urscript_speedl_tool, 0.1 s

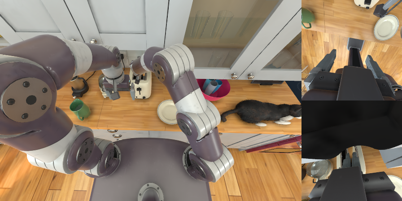R -54 540 599, 2 61 79, 100 0 -3, 8. L -132 478 314, 0 100 0, 100 0 -3, 94. Camera 1778, 0 85 52, 100 0 0

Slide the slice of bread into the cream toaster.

speedl(in_tool([0.009, -0.007, 0.109, 0.04, -0.04, -0.06]), a=5) # right
rq_move(232) # right
speedl(in_tool([0.000, 0.000, 0.000, 0.00, 0.00, 0.00]), a=5) # left
rq_move(0) # left
